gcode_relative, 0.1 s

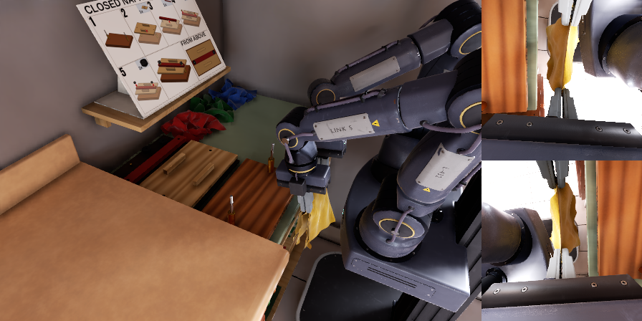R 252 120 126, -20 16 -97, 98 -2 -20, 2. L 256 239 125, -20 -8 -98, -98 2 20, 2. Base. Camera 161 797 680, 35 -71 -61, -89 -45 1

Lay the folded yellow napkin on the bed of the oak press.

T1 G91 G1 X10.9 Y0.4 Z0.0 A0.0 B0.0 C0.0 S1.4
T2 G91 G1 X11.6 Y-0.1 Z0.6 A-0.3 B0.6 C0.0 S1.9
